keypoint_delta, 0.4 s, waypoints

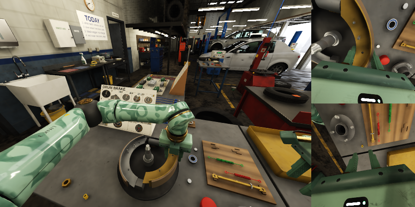R 394 328 134, 1 100 0, 25 0 97, 32. L 71 403 255, 0 100 0, 97 0 -25, 41. Base. Head 14 31. Camera 1393, 0 51 86, 100 0 0

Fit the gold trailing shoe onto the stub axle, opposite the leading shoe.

R499500501502499497501500497 L500513501492499502509499497 B500500500
